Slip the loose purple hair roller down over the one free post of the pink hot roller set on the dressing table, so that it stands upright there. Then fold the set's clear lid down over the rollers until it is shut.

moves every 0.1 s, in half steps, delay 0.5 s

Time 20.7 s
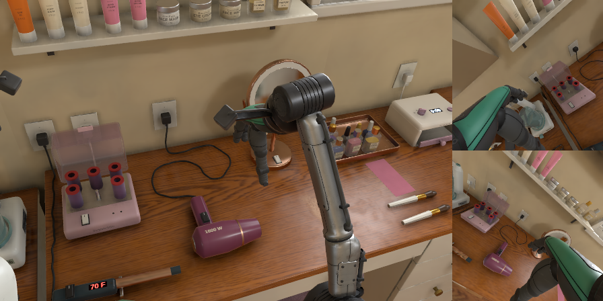C542 R518623378501600500467501595096t515488623i521606624m504606625r487607622l472604602e549641311 L403621377500600500533500405096t515512623i521394624m504394625r487393622l472396602e343600308

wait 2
Ri501500500r500489501l500498501
Ri502500500m501500500r500458494l502476507
Rm502500500r502437467l506446496
Rm502500500r503449447l507439468
Ri501500500r502476456l504462454
Rr501496479l502488463
Rl500500483
Ri500498501r500501495l501500494
R511508502500502500500t500506501i500491501m500494500
R527522506500504500500t500511501i500486501m500488500
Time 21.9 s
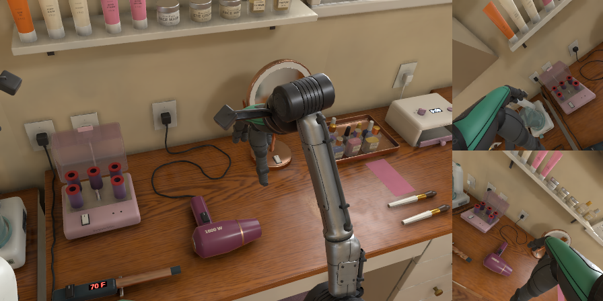C542 R518623377501600500467501595096t515488623i523606624m506606625r490540581l478542587e549641311 L403621376500600500533500405096t515512623i521394624m504394625r487393622l472396602e343600308

R549542512500508500500t500511501i500488500m500488500e507524474
R565556518500512500500t500508500i500497499m500489500e507538471
R575566522500514500500t500506500i500497500m500495500e506538470
R580570522500518500500t500503500i500499500m500499500
R583572522501522499500t500510501i500493501m500496500r500500499l500501499
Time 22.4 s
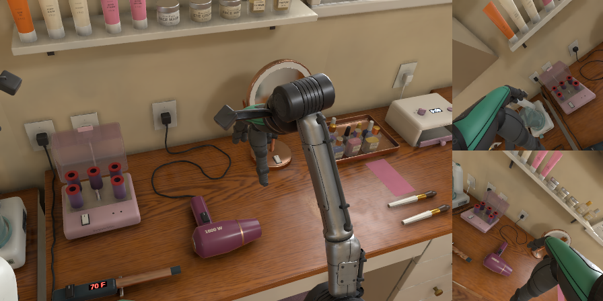C542 R520624378501600500468501595095t515491624i524599626m506603625r490540566l479539559e549642309 L403621377500600500533500405096t515512623i521394624m504394625r487393622l472396602e343600308

R583572522501524499500t500501500i500499500m500499500r500499500l500501500
R583574522501524499500t500507500i500497500m500496500r500500499e497528473
R585574523503524500500t500497500i500502500m500501500r500500501l500500501
R585574523503524500500t500498500
R583574522500526500500i500502500m500501500
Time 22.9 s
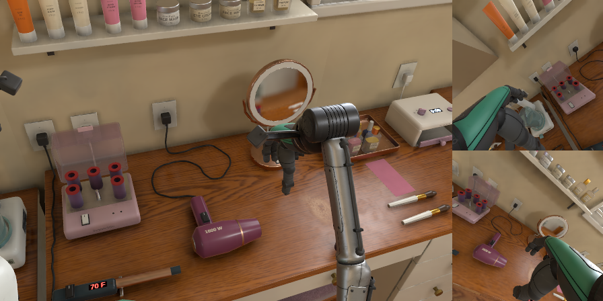C542 R537639383500600499480501598073t515503624i524590625m506591625r490540566l479539559e551650301 L403621377500600500533500405096t515512623i521394624m504394625r487393622l472396602e343600308

R582574520500526500500
R580576522501526499500
R577578522501524499500
R576580521501522499500
R569580520501518499500e496514504
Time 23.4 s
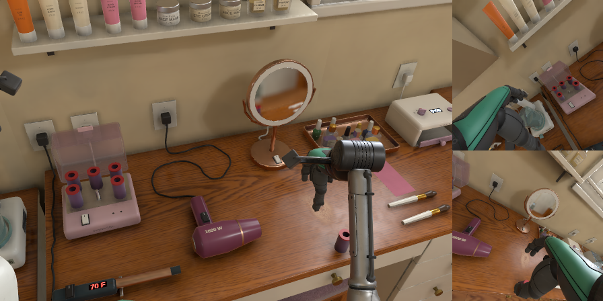C542 R558658389500600500500500600069t515505625i524589626m506589625r490540566l479539560e550655295 L403621377500600500533500405096t515512623i521394624m504394625r487393622l472396602e343601308

R559582516501516499500
R543572512501512499500
R530558509501510499500
R519534506
R507514504
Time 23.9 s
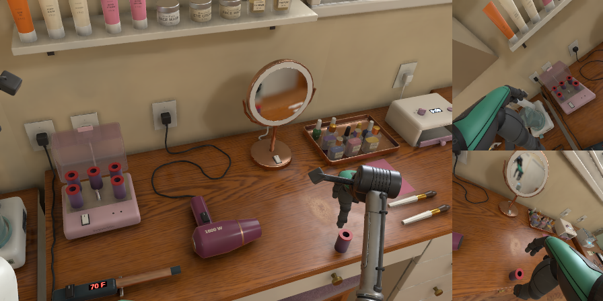C542 R577678394499600499520501598070t515505625i524589626m506589625r490540567l479539560e550658296 L403621377500600500533500405096t515512623i521394624m504394625r487393622l472396602e343601308

R501502501
hold
hold
R493516502t500502500i500498500m500497500
R486534503t500504500i500496500m500495500
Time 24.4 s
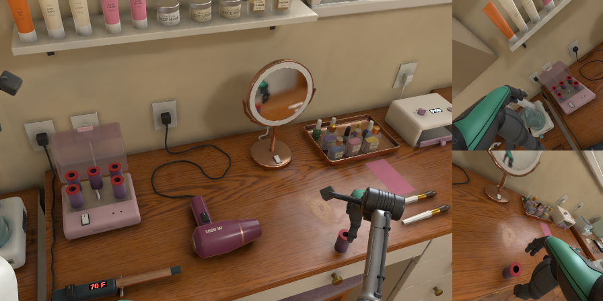C542 R586693396500600499528501596070t515505625i524589626m506589625r490540567l479539560e549659297 L403621377500600500533500405096t515512623i521394624m504394625r487393622l472396602e343600308

R487544502
R494542500t500504500i500496500m500495500
R499536499t500504500i500496500
R500526500501502499500i500496500
R500514500i500499500m500498500r500500499
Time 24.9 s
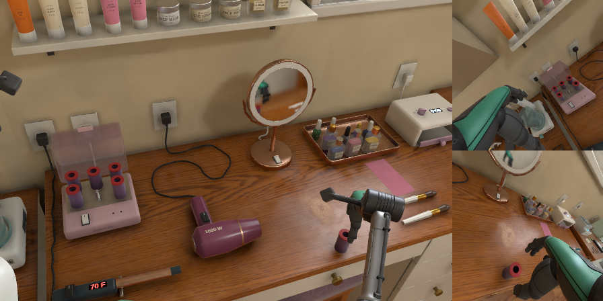C542 R585695397500600500528500596068t515505625i524588626m506588625r490540567l479539560e549660296 L403621377500600500533500406096t515512623i521394624m504394625r487393622l472396602e343600308

Rt500512499i500495500m500493499r500500497l500500498
Rt500502500i500499500m500499500r500500499l501500500
Rt500499500
Rr500500501l500500501
Rt500504500i500495500m500495500r500500501
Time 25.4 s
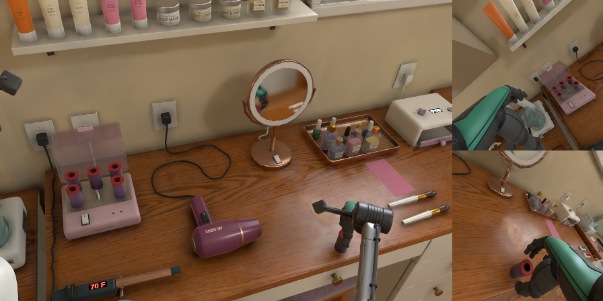C542 R584704397501600500529500596056t515511625i524582626m506582625r490540567l479539560e549662295 L403621377500600500533500405096t515512623i521394624m504394625r487393622l472396602e343600308

Rt500505500i500495500m500495500
Rt500505500i500495500m500495500
Rt500505500i500494500m500495500
Ri500494500m500495500
Rt500504500i500494500m500495500
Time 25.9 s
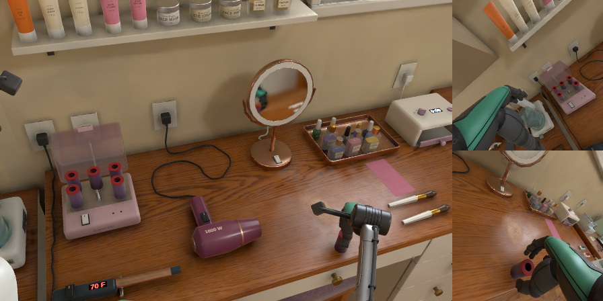C542 R584704397501600500529500596052t515513625i524581626m506580625r490540566l479539559e549662295 L403621377500600500533500405096t515512623i521394624m504394625r487393622l472396602e343600308

Rt500504500i500494500m500495500
Rt500505500i500494500m500495500
Rt500505500i500494500m500495500
Rt500500499i500494500m501500500
Rt500504499i500498499m500498499
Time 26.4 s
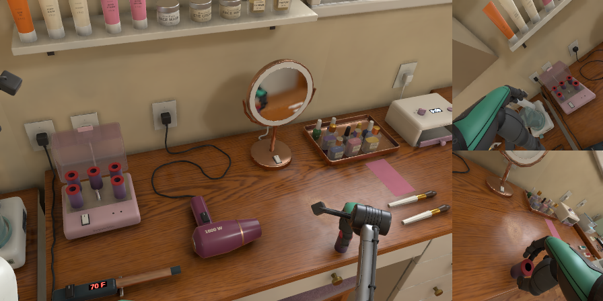C542 R584704397501600500529500596035t515521625i524571626m506571625r490540566l478539560e549662295 L403621377500600500533500405096t515512623i521394624m504394625r487393622l472396602e343600308

Rt500511497i499496498m500496498r500500498l501500498
Rt501516497i499496498m500494498r500500497
Rt501512498l501500497
R500490500r500500497
R500476500r500500497l501500498
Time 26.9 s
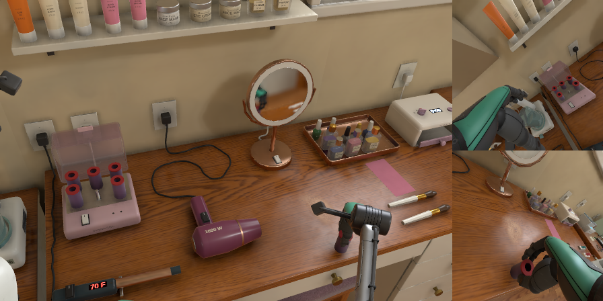C542 R584704397501600500529500596028t515523625i524564626m506568626r490540566l478539560e549662295 L403621377500600500533500405096t515512623i521394624m504394625r487393622l472396602e343600308

R500458500r500500497l501500498
R500444500t501511497i499494498r500500497l500500498e503486506
R500440500t501512497l500500498e503484506
R500446500r500501497l500500498e505482510
R500462500l500501498e502492507
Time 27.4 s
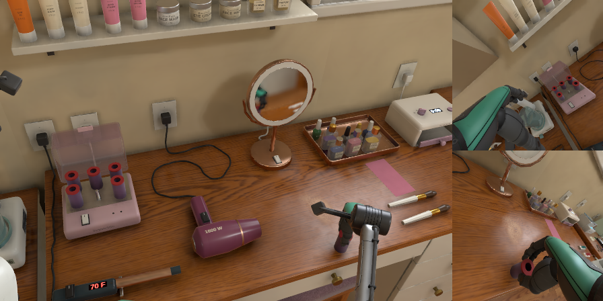C542 R584703397501600500529500596026t515525624i524565625m506567625r490540562l479539556e549662295 L403621377500600500533500405096t515512623i521394624m504394625r487393622l472396602e343600308

Ri499494499m500493498l500501498
Rt501513497r499501498
Rl500501499
Rr500501499
R497494500500498500500t501514497i499493498r500502499l500501499
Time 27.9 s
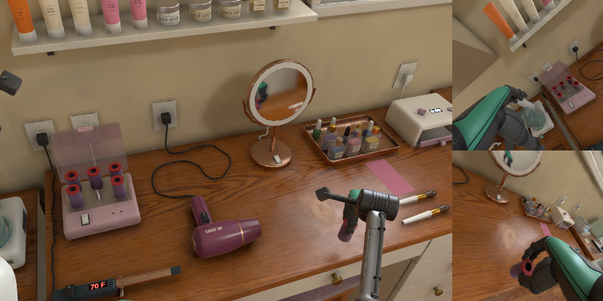C542 R584691397501600500529500596026t515525624i524564625m506567625r490540558l479540553e550659296 L403621377500600500533500406096t515512623i521394624m504394625r487393622l472396602e343601308

R485480502500496500500m499493497
R469460504500492500500t502514497
R451440506500488500500
R437428510499484501500
R418432512499480501500
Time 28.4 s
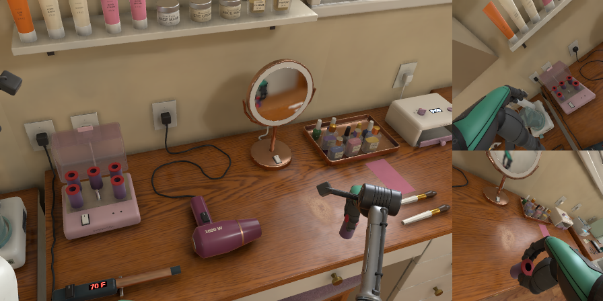C542 R584689397501600500529500596026t515525624i524564626m506567625r490541556l478541551e550659297 L403621377500600500533500405096t515512623i521394624m504394625r487393622l472396602e343601308

R404444516499476501500
R393464516500474500500e501490511
R389480518500472500500t500515496e500490508
R386494515500470503500e501490511
R385498516500468503500e499494516
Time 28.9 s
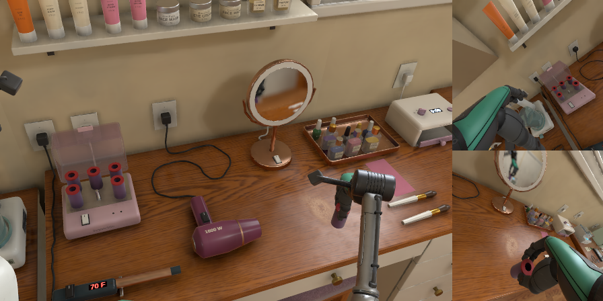C542 R574677399500600500520500598025t516525624i524564625m506567625r490543556l478542551e550657299 L403621377500600500533500405096t515512623i521394624m504394625r487393622l472396602e343601308

R386500518499466501500e499490518
R386498518500466500500
R385500516499464501500
R385498516500464503500
R386498518501464501500
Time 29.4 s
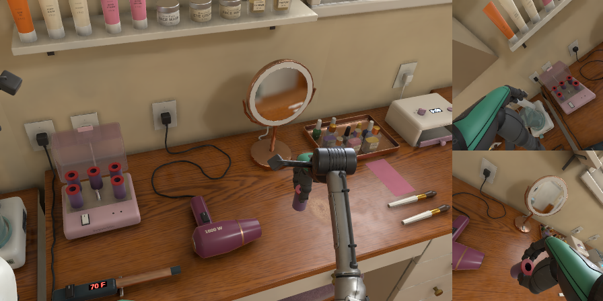C542 R547670403500600500496500600025t516525624i524564625m506567625r490543556l478542551e550655302 L403621376500600500533500406096t515512623i521394624m504394625r487393622l472396602e343600308

R387498516501464501500
R386498518500464500500
R386498518499466501500
R386500518500466503500
R387498516501466501500
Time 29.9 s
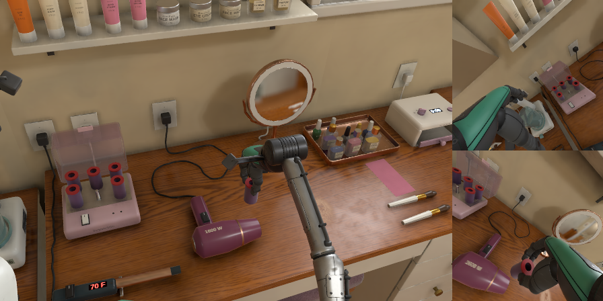C542 R518670407500600500466500594025t516525624i524564625m505567625r490543556l478542551e549651311 L403621377500600500533500405096t515512623i521394624m504394625r487393622l472396602e343600308

R387498516501466501500
R386498518501468501500
R386500518500470503500e458464567
R386498518501472501500t499514497e449472567
R385500516501472501500
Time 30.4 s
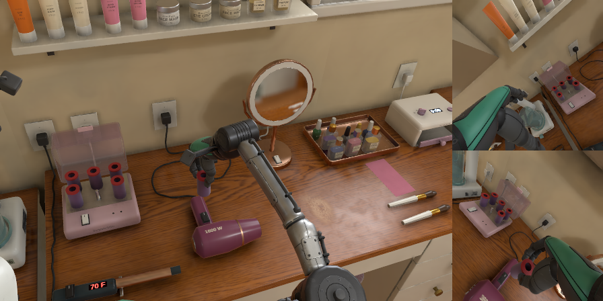C542 R489670412500600500439500579025t516526624i524564625m505567625r490543556l478542551e544641325 L403621377500600500533500406096t515512623i521394624m504394625r487393622l472396602e343600308

R385500516501474501500
R386504518501478501500e429462557
R389508518501480501500
R399516516501486501500
R411524514501490501500e432480538
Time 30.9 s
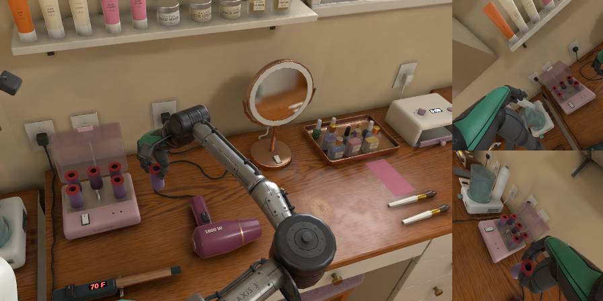C542 R460670416500600500420500560025t515525624i524564625m505567625r490543556l478542551e532632342 L403621377500600500533500406096t515512623i521394624m504394625r487393622l472396602e343600308

R433524512
R452516508
R475510504t502514496
hold
hold
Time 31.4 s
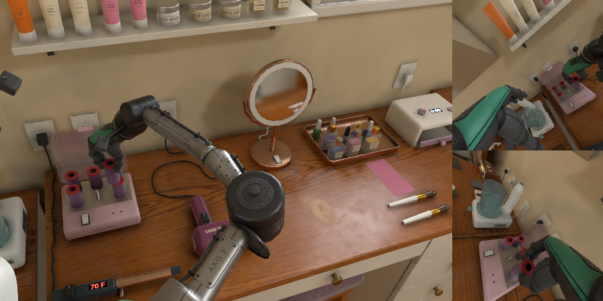C542 R433673420500600499411500545025t515525624i524564625m505567625r490543556l478542551e514625355 L403621377500600500533500405096t515512623i521394624m504394625r487393622l472396602e343601308

R501498499
hold
hold
hold
R501518499
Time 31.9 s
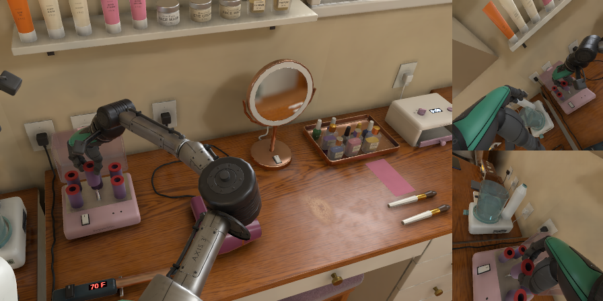C542 R424676422500600500410500544025t515525624i524564625m505567625r490543556l478542551e509624357 L403621377500600500533500405096t515512623i521394624m504394625r487393622l472396602e343600308

R501536499501500501500
R501544499
R501536499
R501534499
R500532500e494498503
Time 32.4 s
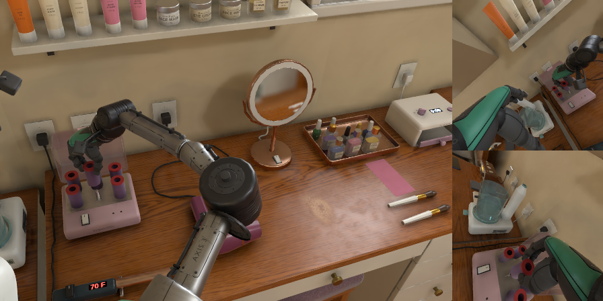C542 R424676422499600500410499544025t515525624i524564625m505567625r490543556l478542551e509624357 L403621377500600500533500406096t515512623i521394624m504394625r487393622l472396602e343600308

R500534500e493494502
R500532500e496500502
R501528499e500510503
R501522499
R500512500
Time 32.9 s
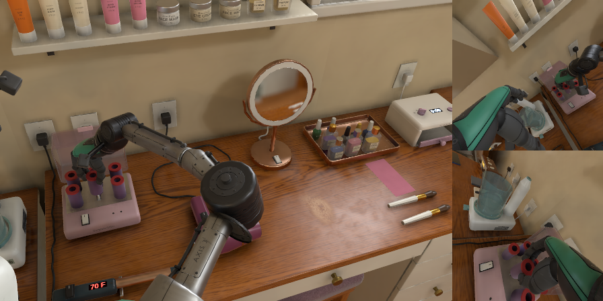C542 R424686422499600501410499544025t515525624i524564625m505567625r490543556l478542551e509627358 L403621377500600500533500405096t515512623i521394624m504394625r487393622l472396602e343600308

hold
hold
hold
hold
Rt500507499i499496499m500497499
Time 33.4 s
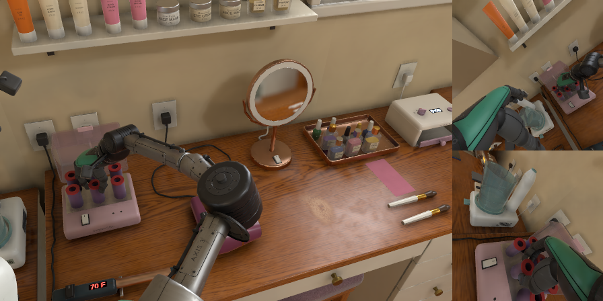C542 R424693422499600501410498544025t516525624i524564625m505567625r490543556l478542551e509628358 L403621377500600500533500406096t515512623i521394624m504394625r487393622l472396602e343601308

R500500500t500501500i500500501m500500501
R500498500t500499500i500501500m500501500
R501492499t500499500i500502500m500502500
R501472499t500498499i500502499m500502499
R500444500t500498500i500503500m500503500
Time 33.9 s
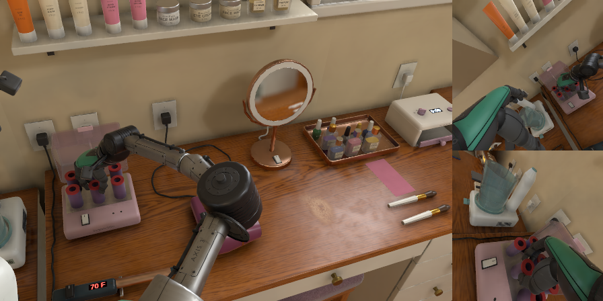C542 R424693422499600501410498544025t516525624i524564625m505567625r490543556l478542551e508628358 L403621377500600500533500405096t515512623i521394624m504394625r487393622l472396602e343601308

R500414503501506501500t500492500i500511500m500508500r500499504l500499503 L500498497
R503400511503512503500t500487500i500516500m500513500
R512410543505520507500t500483500i500518500m501517500r500498507l501498506
R520434576506526508500t500482500i500518500m501518500l501499503
R530470601508532510500t500484501i500517500m501518500r500500504
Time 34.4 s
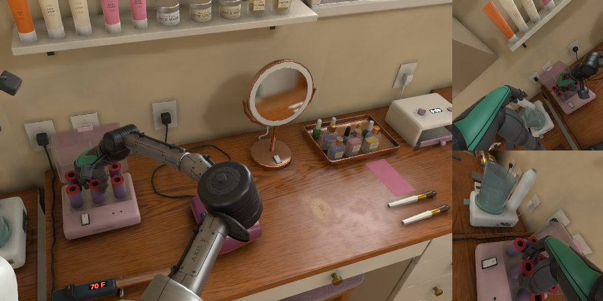C542 R424690422499600501410498544030t515523624i524567625m505570625r490543556l478542551e509626358 L403621377500600500533500405096t515512623i521394624m504394625r487393622l472396602e343601308

R532494610509532511500t500485500i500514500m500518500r500500502l500500502
R533508612509530511500t500488498i500510499r500500502
R530506603508526510500t500493498i500507498
R525508585506520505500r500500502l500500502
R517506564506514503500
